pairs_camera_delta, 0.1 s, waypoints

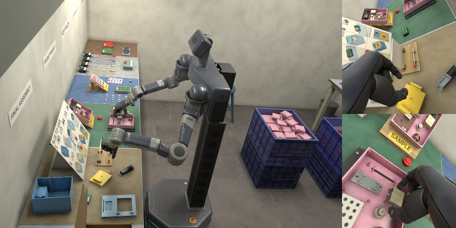R -370 20 2173, -13 83 53, -99 -8 -13, 25, tips 15 19 125, 15 75 125, 6 44 68, -10 41 58, -22 41 53. L -320 219 1633, -13 84 53, 44 53 -73, 11, tips 15 -28 124, 15 -66 125, 7 -43 74, -10 -40 66, -21 -39 60. Base. Camera 1255, 13 -84 -53

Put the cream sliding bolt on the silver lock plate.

R: rotation rx=+0.0 ry=-0.3 rz=+0.0 grip=+1 thumb thumb_x=+0 thumb_y=-1 thumb_z=+0 index index_x=+0 index_y=+0 index_z=+0 middle middle_x=+0 middle_y=-1 middle_z=+5 ring ring_x=+0 ring_y=+0 ring_z=+4 little little_x=+1 little_y=-1 little_z=+4 | L: position x=+0 y=+0 z=+0 rotation rx=+0.2 ry=-0.6 rz=-0.4 grip=+1 thumb thumb_x=+1 thumb_y=+0 thumb_z=+0 index index_x=+0 index_y=+0 index_z=+0 middle middle_x=+0 middle_y=+0 middle_z=+0 little little_x=+0 little_y=+0 little_z=+0 | base forward=+0 left=+0 turn_left=+0.0
